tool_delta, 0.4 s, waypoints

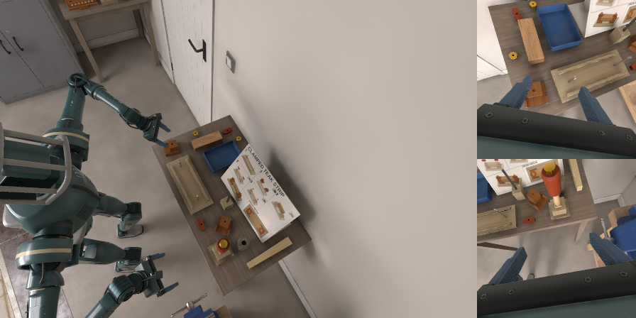R -156 1104 85, 53 79 32, 52 0 -86, 110. L -248 1176 713, 61 79 -2, -3 0 -100, 81. Base. Camera 2189, 9 88 46, 99 -10 0

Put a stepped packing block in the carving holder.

R500500500 L410453608525498466493
